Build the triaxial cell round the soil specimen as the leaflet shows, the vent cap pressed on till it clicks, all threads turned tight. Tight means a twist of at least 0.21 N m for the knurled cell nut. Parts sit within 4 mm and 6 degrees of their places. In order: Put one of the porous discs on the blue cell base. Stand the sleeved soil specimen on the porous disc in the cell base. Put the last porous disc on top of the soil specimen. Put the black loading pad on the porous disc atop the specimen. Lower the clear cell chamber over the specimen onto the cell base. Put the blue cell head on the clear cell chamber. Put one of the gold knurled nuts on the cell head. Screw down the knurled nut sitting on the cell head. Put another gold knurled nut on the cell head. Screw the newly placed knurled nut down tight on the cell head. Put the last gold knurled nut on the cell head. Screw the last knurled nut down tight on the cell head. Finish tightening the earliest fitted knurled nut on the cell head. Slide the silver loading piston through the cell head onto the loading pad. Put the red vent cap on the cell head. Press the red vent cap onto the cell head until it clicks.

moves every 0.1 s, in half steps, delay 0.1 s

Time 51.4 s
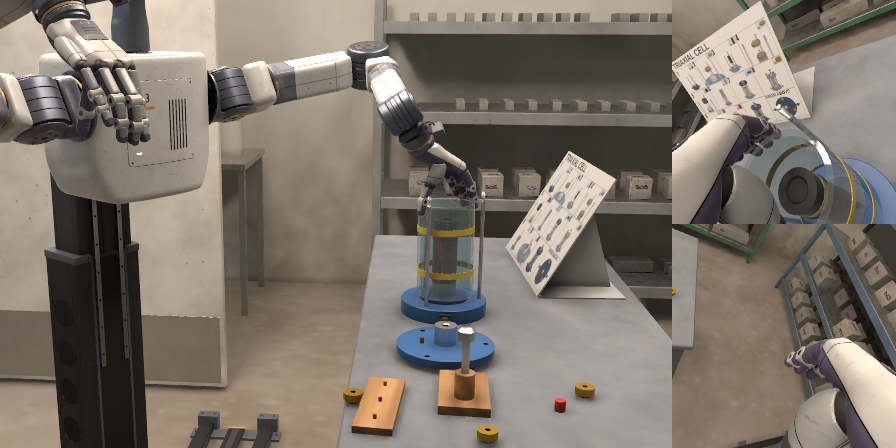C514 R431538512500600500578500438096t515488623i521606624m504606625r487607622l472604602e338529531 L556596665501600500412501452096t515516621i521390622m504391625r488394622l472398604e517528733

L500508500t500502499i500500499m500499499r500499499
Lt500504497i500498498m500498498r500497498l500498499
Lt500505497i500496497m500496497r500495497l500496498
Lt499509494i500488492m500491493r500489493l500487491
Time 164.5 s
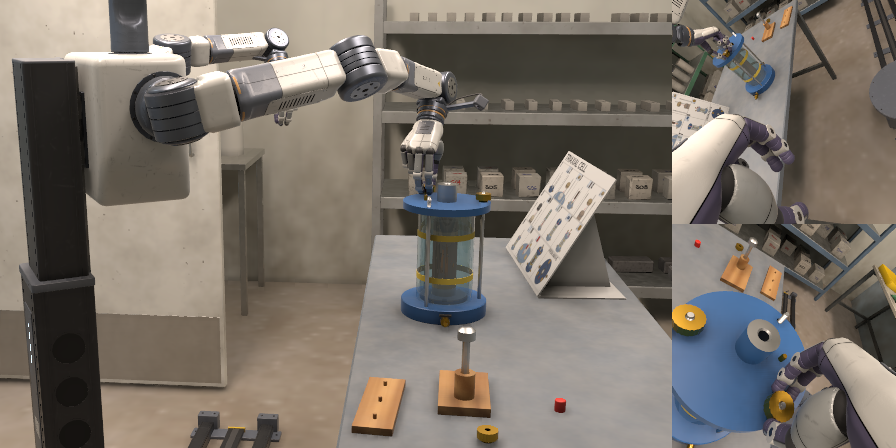C514 R548587683501600500464500407024t515527624i523567625m505566626r490543556l478541551e509525644 L461568817500600500462500592039t515480625i523427625m507426625r490460566l479461559e395524789

R500502500500414503500t500496500i500505500m500504500e501452467
R497500500500394503500i500503500m500503500
R497500500499386502500m500503500r500499502l500499503
R497498500500384500500m501502499r500498506e505448430
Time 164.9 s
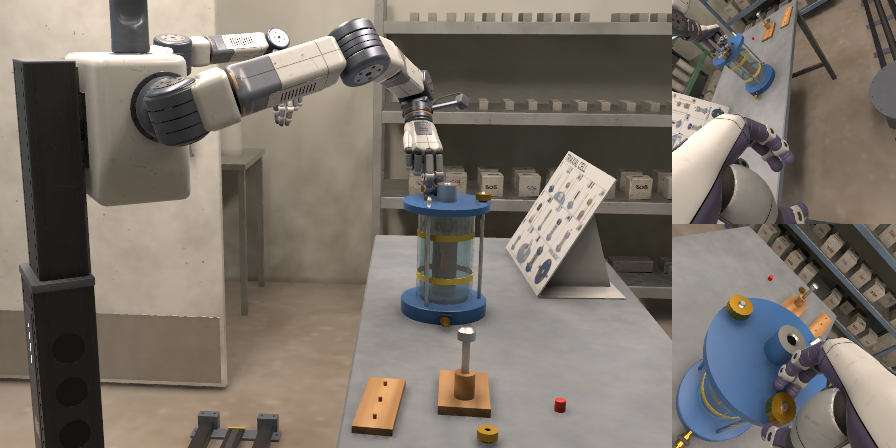C514 R548588683500600500520500402033t515523624i524571625m505570626r490543556l478541551e510518638 L461568817500600500462500592039t515480625i523427625m507426625r490460566l479461559e395525789

R498502499500382500500r500498504l501497504
R498500499500382500500r500497504l501499505e514478406
R498502499499384502500r500498504
R500500500500384500500
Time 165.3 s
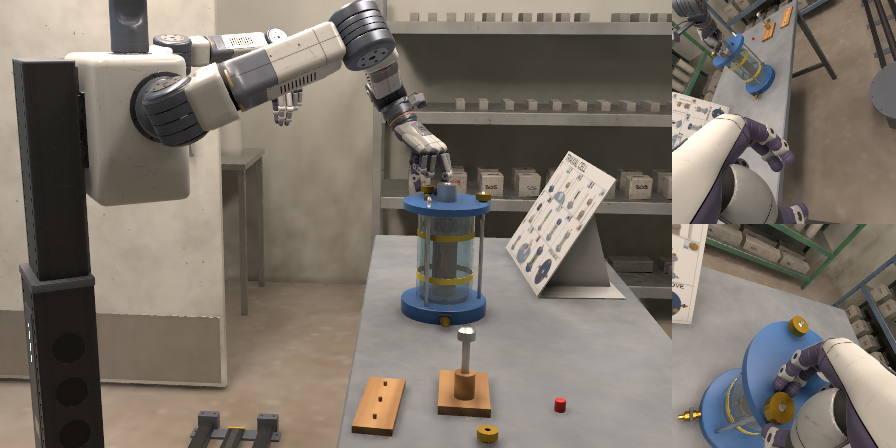C514 R548588683500600500582500443034t515522624i524571625m506572625r490540562l479539557e511510624 L461568817500600500462500592039t515480625i523427625m507426625r490460566l479461559e395525789

R500500500500384500500l500500502e505498391
R500500500502384501500r500501501
R500500500502382501500r500501501e498514393
R501500498502386501500r500501501
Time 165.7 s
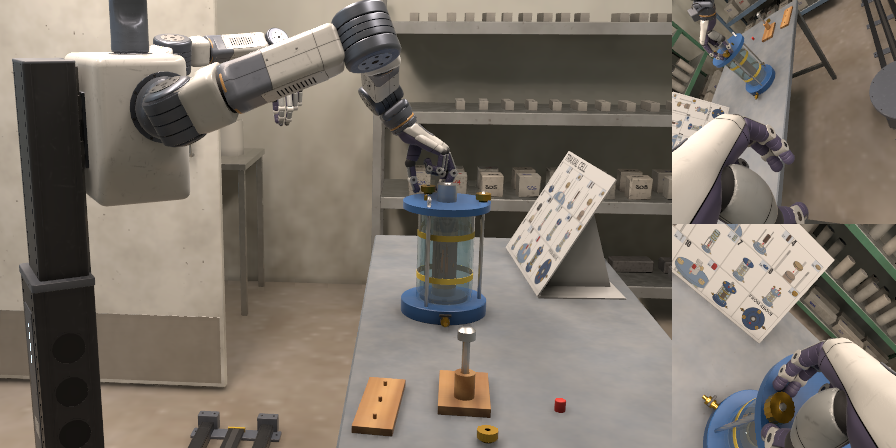C514 R548588683500600500600500506034t515522624i524571625m506572625r490539564l479539559e513510604 L461567817500600500462500592039t515480625i523427625m507426625r490460566l479461559e395525789

R501500498500396500500r500501501
R501500498500408500500r500500501
R503502500502416501500
R503500500503418500500
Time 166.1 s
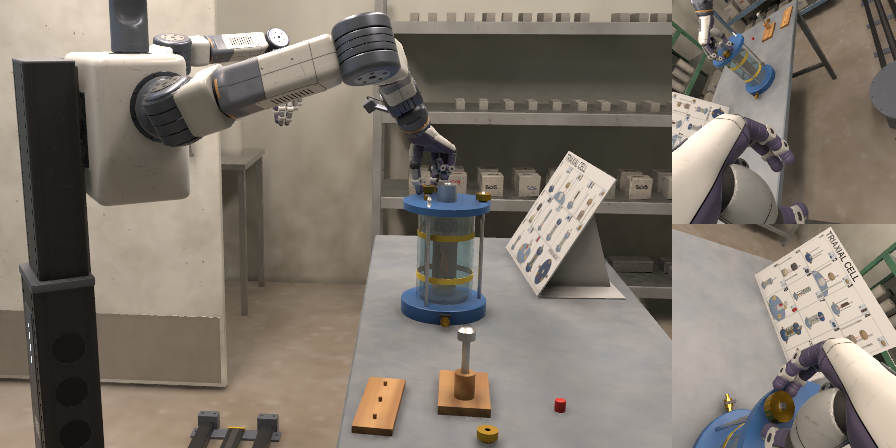C514 R548588683500600499573501568034t515522624i524571625m506572625r490540566l479539559e512515589 L461567817500600500462500592039t515480625i523427625m507426625r490460566l479461559e395524789

R502502501503418500500e511576473
R503500500500416500500e516594487
R503502497500412500500
R501500498500408500500
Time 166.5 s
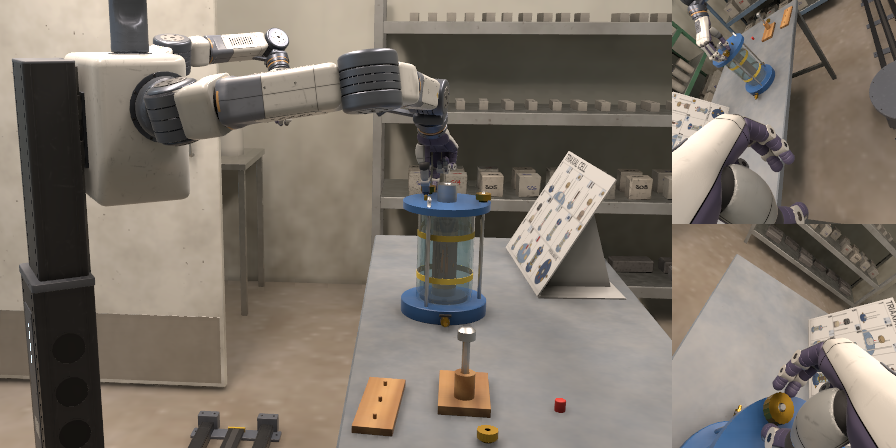C514 R548587683500600500522500598034t515522624i524571625m506572625r490540566l479539559e514528584 L461567817500600500462500592039t515480625i523427625m507426625r490460566l479461559e395525789

R499502502500398500500
R499500502500390500500e519532582
R499502502500384500500
R500500503501382498500
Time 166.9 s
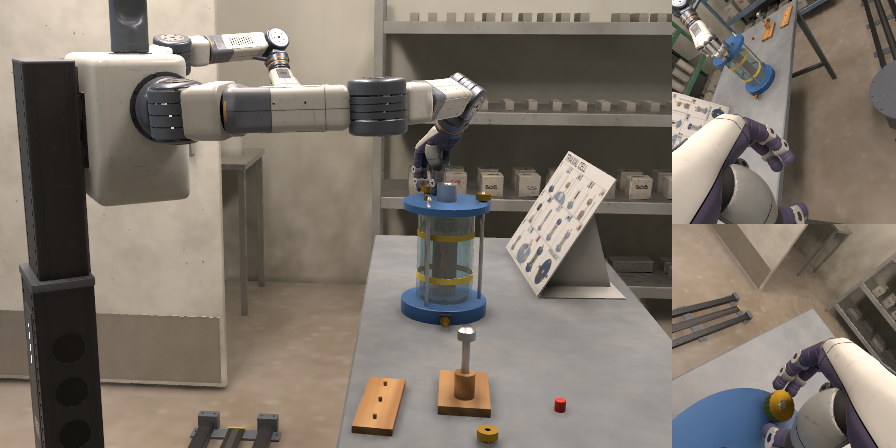C514 R548588683500600499466500594034t515522624i524571625m506572625r490540566l479539559e517538593 L461567817500600500462500592039t515480625i523427625m507426625r490460566l479461559e395525789

R499502502500382500500e503504636
R500500500500382500500t500504500i500497500m500497500
R500498500498390499500t500505500i500495500m500496500
R499498502498404499500t500505500m500496500
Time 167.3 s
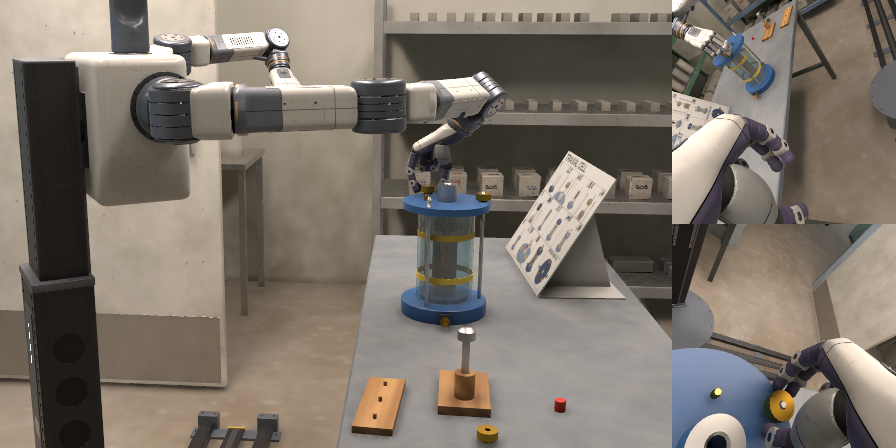C514 R548588683499600501407499536031t515524624i524569625m506570625r490540566l479539559e519540616 L461567817500600500462500592039t515480625i523427625m507426625r490460566l479461559e395524789

R500500500497428497500t500504500i500495500m500496500e477488592
R500500500497452497500t500499500i500495500m500496500e481480562
R501498498498474496500i501500500m500496500
Ri500500499m500496500e495480516
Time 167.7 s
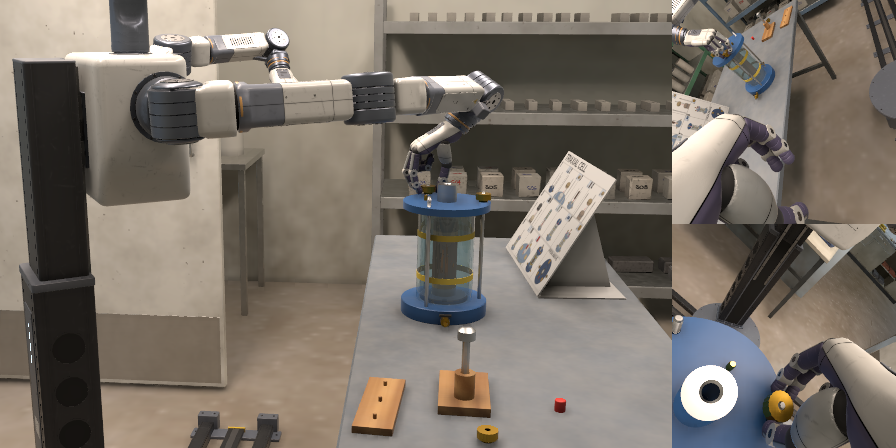C514 R548588683499600501400499493025t515525625i524566626m506565625r490540566l479539559e515538634 L461568817500600500462500592039t515480625i523427625m507426625r490460566l479461559e395525789

R504500498498506499500m500495500
R503500500498526499500t500505499i499497499m500499499
R503500500498562499500t500509498i499494499m500497498r500501498l500500499
R504502498500596500500t501513497i499492499m500495497r500500497l501500497
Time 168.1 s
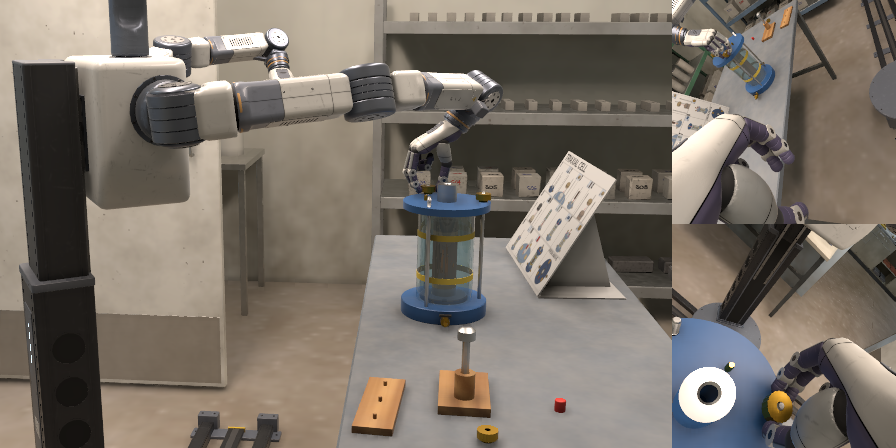C514 R548588683500600500400500500024t515525624i524566625m506564625r490540566l479539559e514536635 L461568817500600500462500592039t515480625i523427625m507426625r490460566l479461559e395525788

R503500497500620500500e523486350
R503500497501626498500r500500497l501501497
R503500497501630498500r500500497l501500497e500474346
R500500497503628500500
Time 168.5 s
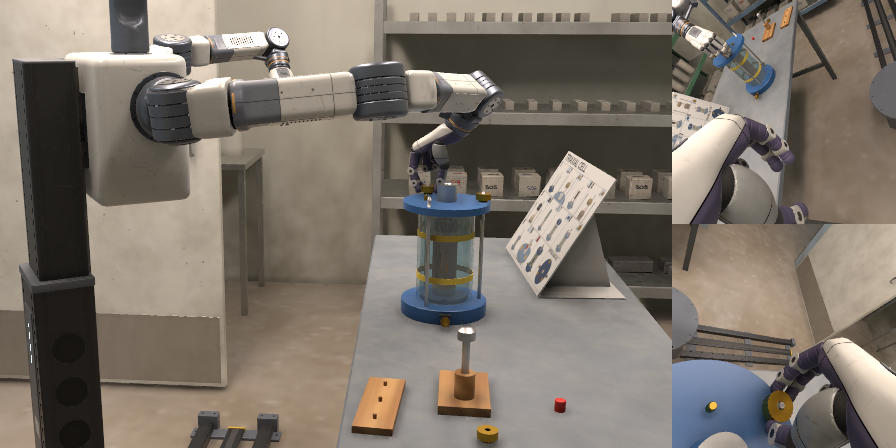C514 R548588683501600499426501567023t514527624i524565626m507564625r490540562l479540556e518533611 L461567817500600500462500592039t515480625i523427625m507426625r490460566l479461559e395524789

R500500497503622500500t503510498r500500497l500500498e479454388
R500500497503614500500
R498500499503604500500t504511497r499501497l500500498
R498500499503592500500e474424474
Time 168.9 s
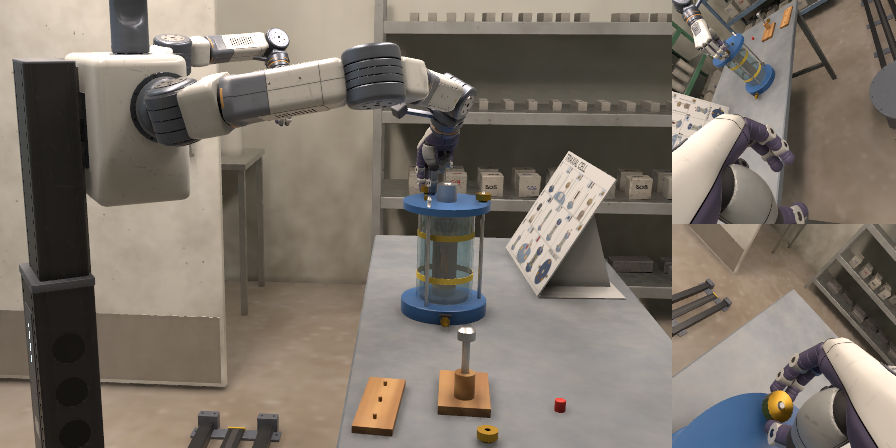C514 R548588683500600499494501600022t514527624i524565626m507564625r491540559l479540554e516526590 L461568817500600500462500592039t515480625i523427625m507426625r490460566l479461559e395525789

R497500500501580498500t504511498l500501498
R497500500500576500500
R497500500500572500500i499493498r500501499
R497500500500568500500e476430542
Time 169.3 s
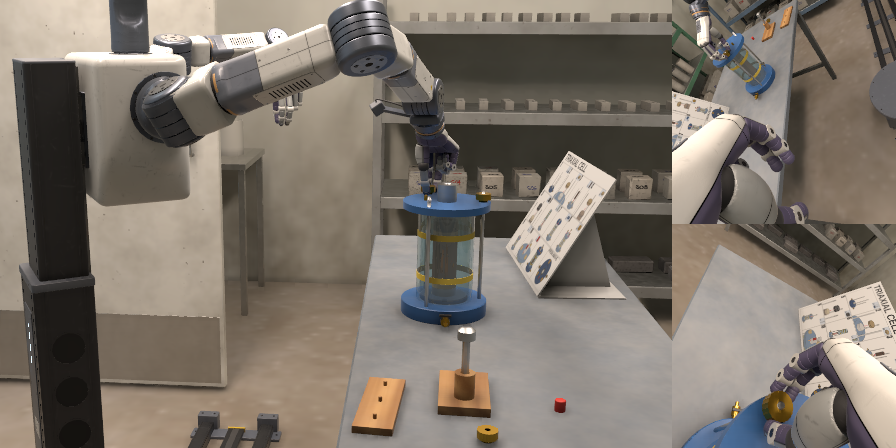C514 R548588683500600500545500590022t514527624i524565626m507564625r490541557l479540552e511511589 L461567817500600500462500592039t515480625i523427625m507426625r490460566l479461559e395525789

R497500500500566500500m499495499r500501499l500501499e488464531
R497500500500572500500e503500518
R497500503500586500500e517526521
R497500503500600497500t504510497i498492498r500502499e528548533
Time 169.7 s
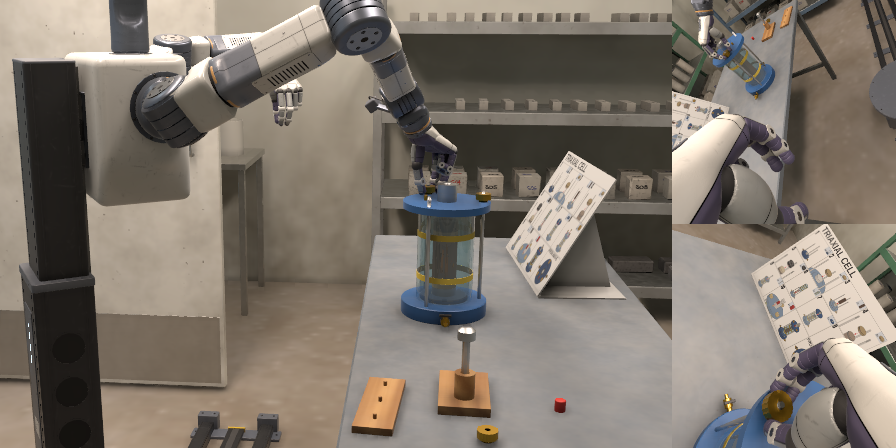C514 R548588683499600500579501561022t514527624i524565626m506564625r490542556l478541551e508502595 L461568817500600500462500592039t515480625i523427625m507426625r490460566l479461559e395525789

R499500504500614497500e526544560
R499500504500622497500
R499500504500626500500e503506611
R499500504500626500500
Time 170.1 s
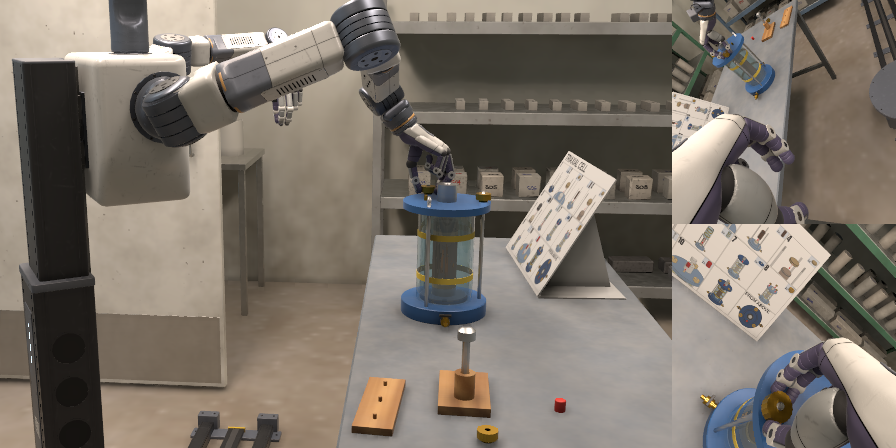C514 R548588682500600500600500493022t515526624i523564625m506563625r490543555l478542550e512509604 L461567816500600500462500592039t515480625i523427625m507426625r490460566l479461559e395525789

R499500504498626499500t504512497m500498499
R501500506498628499500e492528609
R502500504498626499500
R502500504500628500500
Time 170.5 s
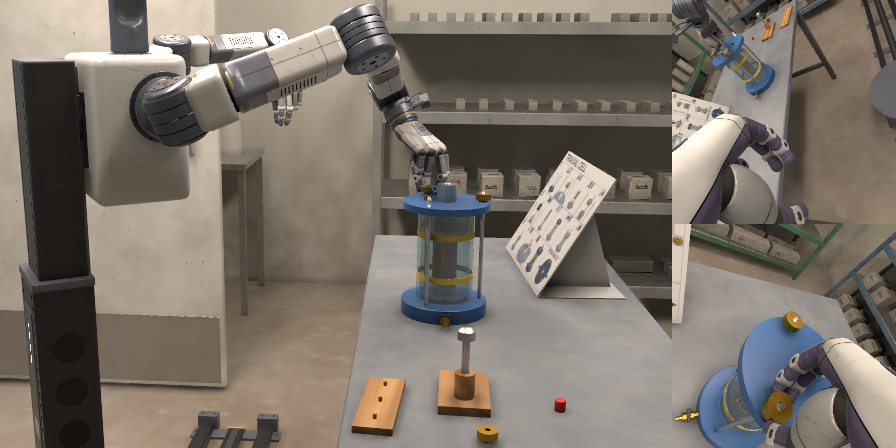C514 R548588682500600500563500423023t515526624i523564625m505563625r490543555l478542550e512512624 L461567817500600500462500592039t515480625i523427625m507426625r490460566l479461559e395525789

R502500504500626500500e491554578
R503500503500624500500
R503500503498608499500e489548555
R503500503498584499500
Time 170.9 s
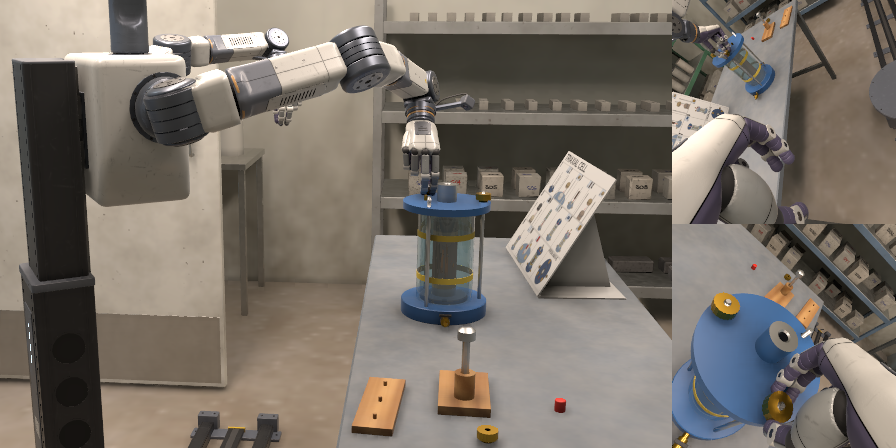C514 R548588683499600500489500401023t515526624i523565626m505564625r490543555l478542550e510521639 L461567817500600500462500592039t515480625i523427625m507426625r490460566l479461559e395525789

R504500501498550499500
R504500501501522498500
hold
hold
